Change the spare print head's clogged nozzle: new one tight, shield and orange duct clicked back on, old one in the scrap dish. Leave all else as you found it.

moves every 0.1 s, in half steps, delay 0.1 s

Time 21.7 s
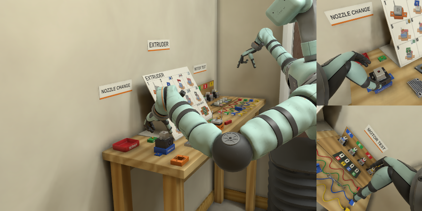C513 R630549685500600500413500550061t513489603i513589604m505537563e667544617 L499585501529584546585499447060t513497605i518425605m503424606e540570405

hold
hold
L504498499
L507506504t500495500i500505500m500505500
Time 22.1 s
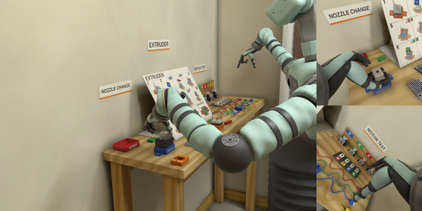C513 R630549685500600500413500550061t513489603i513589604m505537563e667544617 L500586502529584546585500448060t513497605i518425605m503424606e541571406

L511512511t500491500
L511512514t500496500i500505500m500505500
L511510511t500496500i500505500m500505500
L507504504t500501500i500501500m500501500
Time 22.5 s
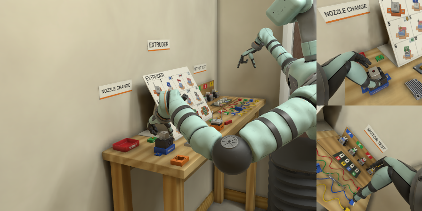C513 R630549685500600500413500550061t513489603i513589604m505537563e667544617 L501589504529584546585500448049t513491605i518429605m503429606e541572407

L503500500t501488499i500507500m500504499
Lt500499500i500502500m500502500
Lt500493499i500506499m500504499
Lt499499500i500502500m500502500
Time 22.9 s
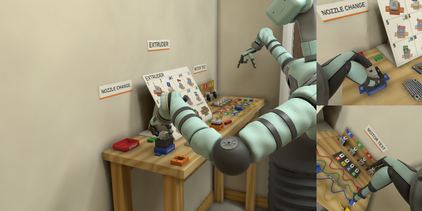C513 R630549685500600500413500550061t513489603i513589604m505537563e667544617 L502590505529584546585500448039t513486604i518435605m503434605e541573408

Lt500496500i500505500m500505500
Lt500497500i500504500m500505500
Lt500496500i500505500m500505500
Lt500496500i500505500m500505500
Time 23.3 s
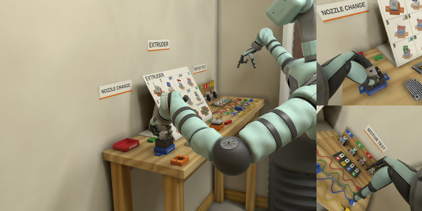C513 R630549685500600500413500550061t513489603i513589604m505537563e667544617 L502590505529584546585500448031t513483604i518440605m503438605e541573408

Lt500496500i500504500m500505500
Lt500496500i500505500m500505500
Lt500496500i500499500m500505500
Lt500496499i500503499m500501499
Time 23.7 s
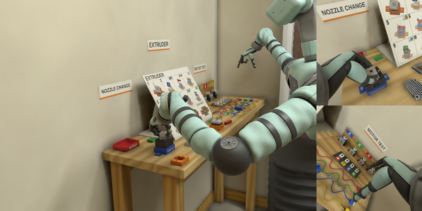C513 R630549685500600500413500550061t513489603i513589604m505537563e667544617 L502590505529584546585500448023t513479605i518444606m503443606e541573408

Lt501488497i500508498m500503498
Lt501481494i500513496m500505497
Lt501481494m500506498
Lt501481494i499513496m500507498
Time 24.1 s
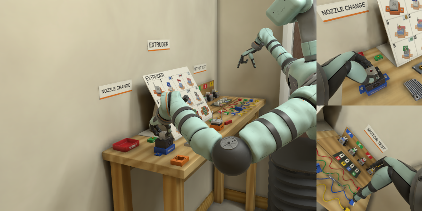C513 R630549685500600500413500550061t513489603i513589604m505537563e667544617 L502590505529584546585500448021t513478604i518444605m503443605e541573408

hold
Lt502481494i499513496
hold
hold
L501494499
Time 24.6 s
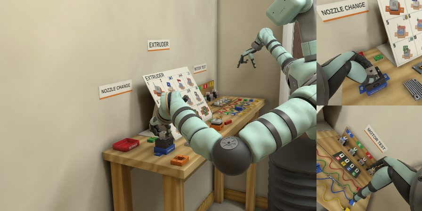C513 R630549685500600500413500550061t513489603i513589604m505537563e667544617 L502590505529584546585500448021t513478604i518445605m503444605e541573408

L501490499
L501486496
L501484496
L501482499
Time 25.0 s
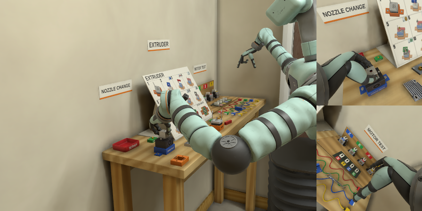C513 R630549685500600500413500550061t513489603i513589604m505537563e667544617 L502588505529584546585500448021t513478604i518445605m503444605e540572407

L501480499
L503478497
L501476496
L500478497e497498506
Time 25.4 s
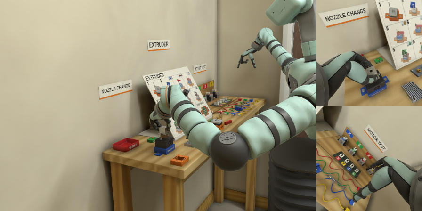C513 R630549685500600500413500550061t513489603i513589604m505537563e667544617 L502584505529584546585500447021t513478604i518445605m503444605e540570408

L500480497
L501488499
hold
hold
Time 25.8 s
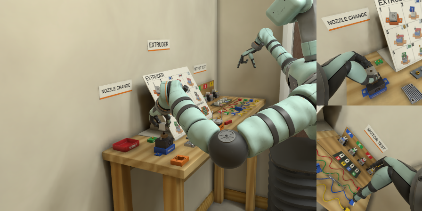C513 R630549685500600500413500550061t513489603i513589604m505537563e667544617 L502581505529584546585500448021t513478604i518445605m503444605e539569408

hold
L492496475
L482496448500498500500
L472498423
L465506414500498500500
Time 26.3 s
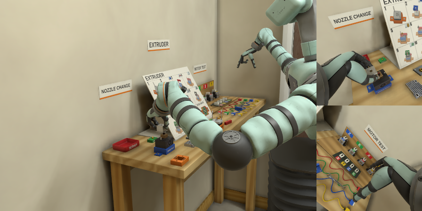C513 R630549685500600500413500550061t513489603i513589604m505537563e667544617 L499581498528584546586500448021t513478604i518445605m503444605e540568404

L473540433500498500500
L487574465
L494578486
L499566496
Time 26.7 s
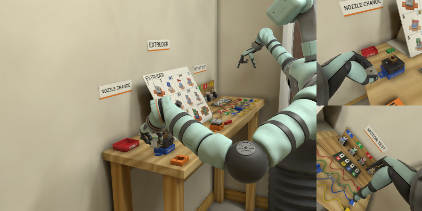C513 R630549685500600500413500550061t513489603i513589604m505537563e667544617 L494593486528584547586500449021t513478604i518445605m503444605e546572396

L503548497
L504528499
L503512497
hold
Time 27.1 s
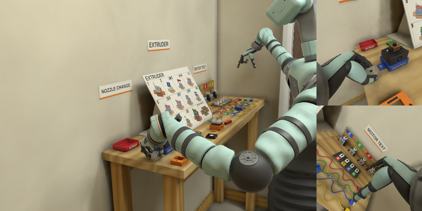C513 R630549685500600500413500550061t513489603i513589604m505537563e667544617 L494602486528584546586500449021t513478604i518445605m503444605e549578397

hold
Lt501485496i499510497m501505498
Lt500495499i500503499m500502499
Lt500501500i500499500m500499500
Lt500501500i500499500
Lt500502500i500498500m500498500
Lt500502500i500498500m500497500
Lt500506500i500494500m500494500
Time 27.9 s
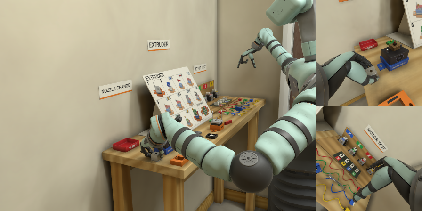C513 R630549685500600500413500550061t513489603i513589604m505537563e667544617 L494602486528584546586500449026t513480604i518442605m503442605e549578397

Lt500510500i500490500m500490500
hold
hold
Lt500502500
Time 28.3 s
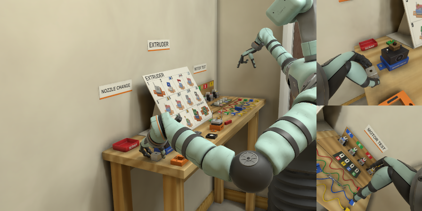C513 R630549685500600500413500550061t513489603i513589604m505537563e667544617 L494602486528584546586500449044t513489605i518433605m503432605e549578397

Li500499500
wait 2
L501496499
L501494499
L500490497
L493474487
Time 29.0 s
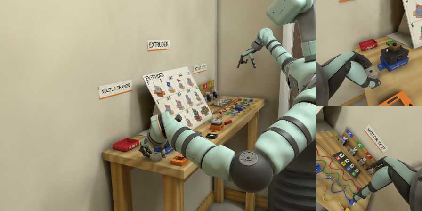C513 R630549685500600500413500550061t513489603i513589604m505537563e667544617 L494602486528584546586500449046t513490605i518432605m503431605e549578397

L489456480500504500500
L487448484497520506500
L487448490493536513500
L490458499491544514500
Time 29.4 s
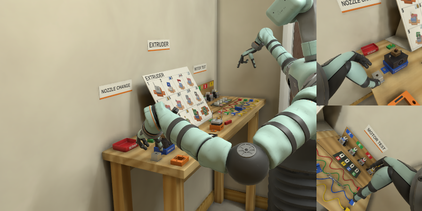C513 R630549685500600500413500550061t513489603i513589604m505537563e667544617 L492593483530586542580501440046t513490605i518432605m503431605e546573396

L493468507491546514500
L494472508491546514500
L497474508491546514500
L497476508491546514500
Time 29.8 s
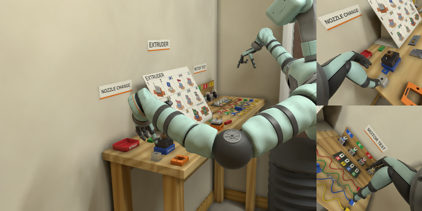C513 R630549685500600500413500550061t513489603i513589604m505537563e667544617 L490587484532592524554503416046t513490605i518432605m503431605e540567404

L497476508493546516500
L496476510494546514500
L496478510496546516500
L497480511497546517500
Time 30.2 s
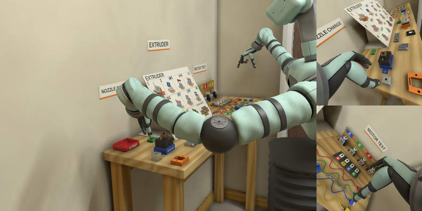C513 R630549685500600500413500550061t513489603i513589604m505537563e667544617 L488582486526596507516503401046t513490605i518432605m503431605e534560417

L497484511499546516500
L496486513501546516500
L497486514503544514500
L497488514503544514500
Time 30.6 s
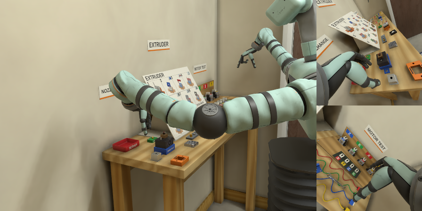C513 R630549685500600500413500550061t513489603i513589604m505537563e667544617 L487579489517599501484503401046t513490605i518432605m503431605e531556425

L497490514504546516500
L499488513504546516500
L497488511504544516500
L499492510503534511500
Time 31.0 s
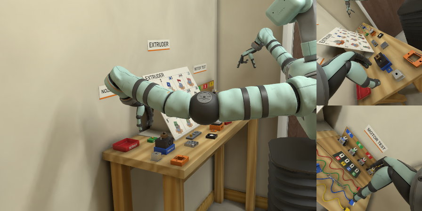C513 R630549685500600500413500550061t513489603i513589604m505537563e667544617 L485577492505600500450502413046t513490605i518432605m503431605e530551437

L501494507501524507500
L501494501500512506500
hold
hold
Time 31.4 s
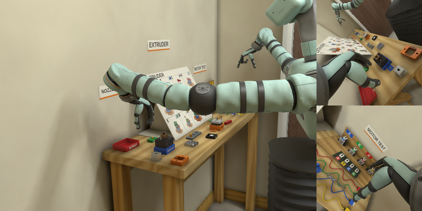C513 R630549685500600500413500550061t513489603i513589604m505537563e668544617 L484577494500600500438500422046t513490605i518432605m503431605e530546444

hold
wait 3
L504498496
hold
L504496496
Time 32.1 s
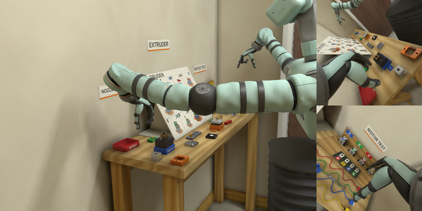C513 R630549685500600500413500550061t513489603i513589604m505537563e668544617 L484577494500600500438500422046t513490605i518432605m503431605e530546444

hold
hold
Lt500501500i500499500m500501500
Lt500505501i499494501m500509498
Lt500512501i497486501m501525483
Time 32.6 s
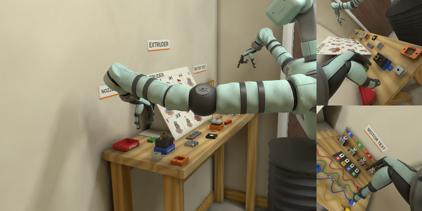C513 R630549685500600500413500550061t513489603i513589604m505537563e668544617 L485577494500600500438500422046t513490605i518431605m503432605e530546444

Lt500517499i496483499m502529467
Lt500515498i496486498m502521463
hold
hold
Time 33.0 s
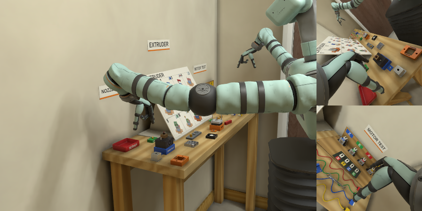C513 R630549685500600500413500550061t513489603i513589604m505537563e668544617 L485577494500600500438500422058t512508604i513412604m505463570e530546444

Lm500500496
Lm500500498
R501506499t500505501i500495501 Lt500495501i500506501
R501526501t500509500i500490499 Lt501491500i500511496
R503542503t500512495i500488494 Lt500489496i500512492
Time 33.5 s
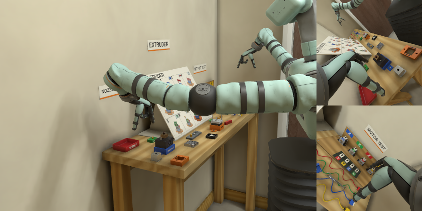C513 R630550685500600500413500550059t513490604i513588604m505537563e668545617 L485577494500600500438500422058t512509604i513414605m505463563e530546444

R503552506t500513489i500487487 Lt500487488i500509488
R503558506t500512487i500489488 Lt500489487i500508489
R503556506t500511491i500490493 Lt500490490i500510493
R503556506t501511495i501490498 Lt501489495i501510497
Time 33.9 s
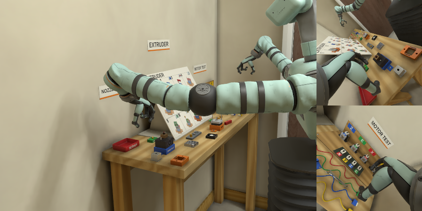C513 R630562687500600500413500550034t513507595i513570594m505537563e669552617 L485577494500600500438500422034t513493595i513429595m505463563e530546444

R501556504t501510498i501489499 Lt501490498i501509499
R501556504i501495500 Lt501488500i501511500
R503556506t500503500i500496500 Li501505500
R503558506500502500500i500499500 Li501505500
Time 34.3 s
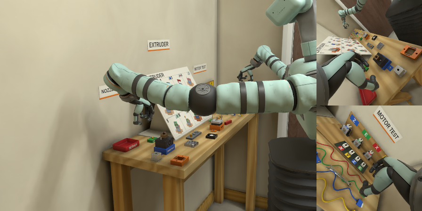C513 R630575689500600500413500550016t514518590i514558591m505537562e669560615 L485577494500600500438500422016t514481590i514442592m505463563e530546444

R503558506t500502499i501492497m500500499 Lt500499500i500501500
R503554506t500499500i500499500m500499500 Lt500504499i501505499m500500499
R503552503t500502500i500499500m500500501 Lt500503499i500501500m500500499
R503544500t501511497i501492497m500500499 Lt501499500m499500500
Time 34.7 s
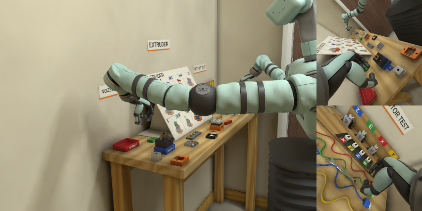C513 R630589691500600499414500551012t514520590i515554590m505536562e667567614 L485577494500600500438500422009t514477591i515446591m505463562e530546444

R501532499t501501500i500501500m500501500 Lt500495499i500503499m500500499
R501518499t500500501 Lt500499500i499500500m500500501
R501506496m500500501 Lt500499500i500501500
R501498496 Lt500499501i500498501m500500501
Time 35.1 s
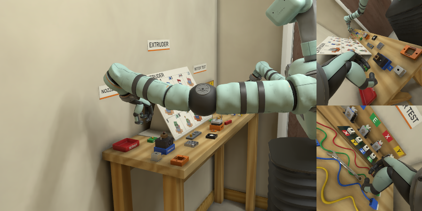C513 R630598691500600499414500551009t515524590i515554590m505537562e666570613 L485577494500600500438500422007t514475590i515448591m505463562e530546444

Rt500499500i500501501 Lt500499500
Li500499500
R501502499
R501516499503500500500
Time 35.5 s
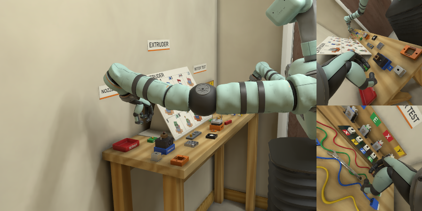C513 R631599691500600499414500551011t514523591i515556592m505537563e666571613 L485577494500600500438500422007t514475590i515447592m505463563e530546444

R501528499
R501536499
R501532499
R500522497
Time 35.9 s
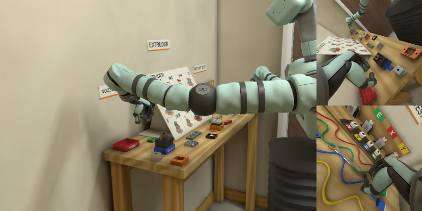C513 R631606692500600500414500551011t514522591i515556592m505537563e666574612 L485577494500600500438500422007t514475590i515447592m505463563e530546444

R500510497
hold
hold
R503498497
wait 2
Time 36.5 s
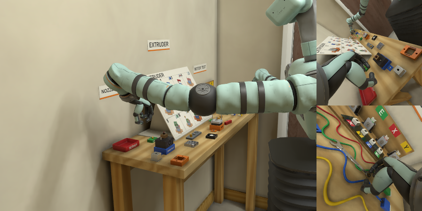C513 R631608692500600501414500551011t514522591i514556591m505537563e665575611 L485577494500600500438500422007t514475590i515447592m505463563e530546444

hold
Ri499500500
R500496497
hold
hold
Rt500505500i500495500
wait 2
Ri500495500
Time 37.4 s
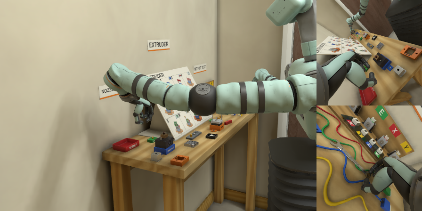C513 R630608692500600501414500551006t514526591i515552592m505536563e665575611 L485577494500600500438500422007t514475590i515447592m505463563e530546444

Rt500501500i500495500
Rt500499500i500497500
Rt501508495i502491495m500500499
Rt503519488i504483487m500500497
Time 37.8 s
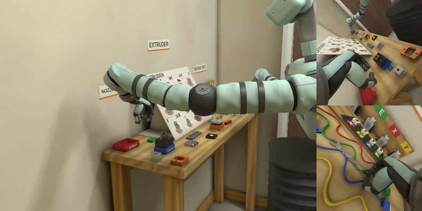C513 R630608692500600501414500551004t514526591i515549592m505536563e665575611 L485577494500600500438500422007t514475590i515447592m505463563e530546444

Rt504526481i506478480
Rt504525482m500500497
Rt504527480i506476479m500500497
hold
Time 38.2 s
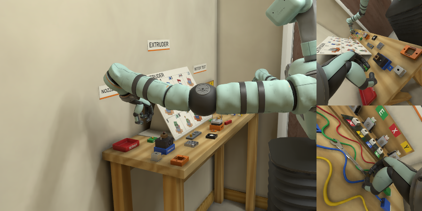C513 R630608692500600501414500551002t515528590i515549591m505537559e665575611 L485577494500600500438500422007t514475590i515447592m505463563e530546444

Ri506475479m500500497
hold
hold
Ri506475478m499494504
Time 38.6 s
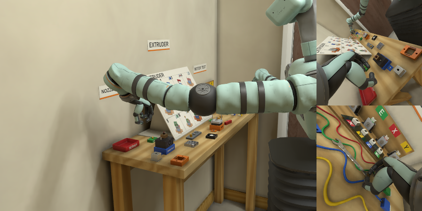C513 R630608692500600501414500551002t515529591i515549592m505537556e665575611 L485577494500600500438500422007t514475590i515447592m505463563e530546444

hold
Rm500495505
Rm500497505
hold
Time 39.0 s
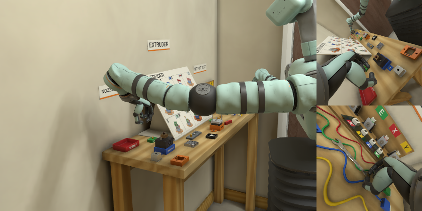C513 R630608692500600501414500551000t515529591i515549592m505530562e665575611 L485577494500600500438500422007t514475590i515447592m505463563e530546444

hold
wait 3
R501494499
R501488499
R501480496
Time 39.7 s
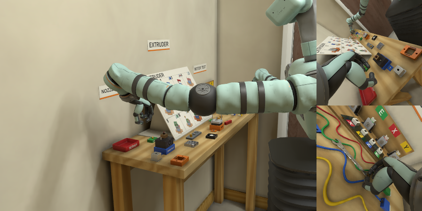C513 R630608692500600501414500551000t515529591i515549592m505529564e665575612 L485577494500600500438500422007t514475590i515447592m505463563e530546444

R501474496
R500468497e493492507
R500462497
R501456496
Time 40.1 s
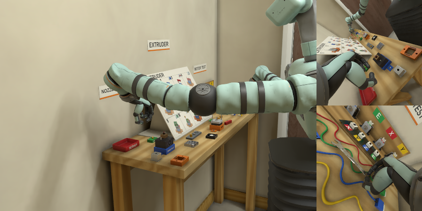C513 R630603692500600501414500551000t515529591i515549592m505529564e666574612 L485577494500600500438500422007t514475590i515447592m505463563e530547444

R503454497
R501470499
hold
hold
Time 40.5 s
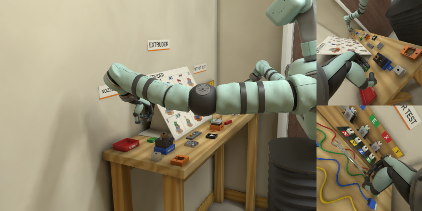C513 R631596692500600501414500551000t515529591i515549592m505529564e666570613 L485577494500600500438500422007t514475590i515447592m505463563e530547444

R501496496
hold
hold
R490486487490498507500
R477476474479498513500
